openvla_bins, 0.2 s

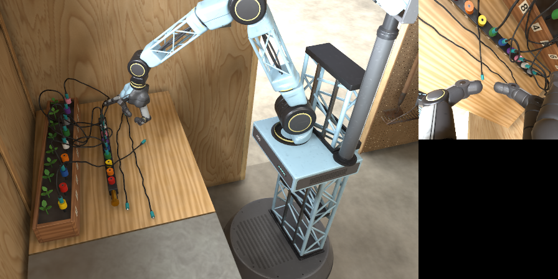R -320 -88 1625, -24 69 68, -78 -55 29, 21, tips 0 -23 158, 30 124 157, 0 21 160, -30 124 157. Base. Camera 2073, 2 -75 -66

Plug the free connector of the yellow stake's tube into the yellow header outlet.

137 132 157 143 133 103 35 128 128 128 128 128 128 128 128 128 128 128 128 128 128 128
